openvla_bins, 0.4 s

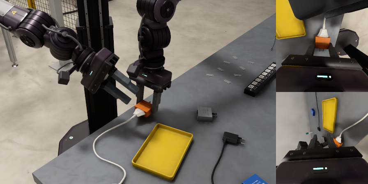R -21 5 719, 80 61 2, -47 60 65, 34. L 27 37 824, -7 85 52, -78 -37 51, 44. Camera 531, 0 -83 -56

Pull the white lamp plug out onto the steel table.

131 128 128 127 133 127 78 139 113 93 159 73 150 80
